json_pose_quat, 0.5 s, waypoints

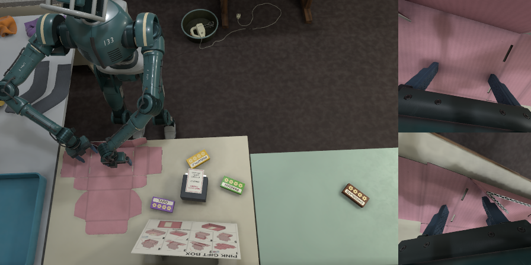R 477 -141 32, 16 20 -97, -63 77 6, 70. L 512 18 15, 1 0 -100, -8 100 0, 104. Base. Camera 917 528 1512, -36 -7 -93, -4 100 -5
{"right": {"position": [0.477, -0.141, 0.032], "rotation": [0.111, -0.329, 0.935, 0.070], "gripper": 0.070}, "left": {"position": [0.512, 0.018, 0.015], "rotation": [0.006, -0.041, 0.999, 0.001], "gripper": 0.104}, "base": [0.000, 0.000, 0.000]}

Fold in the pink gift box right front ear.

{"right": {"position": [0.461, -0.138, 0.027], "rotation": [0.107, -0.231, 0.963, 0.091]}, "left": {"position": [0.509, 0.019, -0.002], "rotation": [0.002, -0.037, 0.999, 0.005]}}
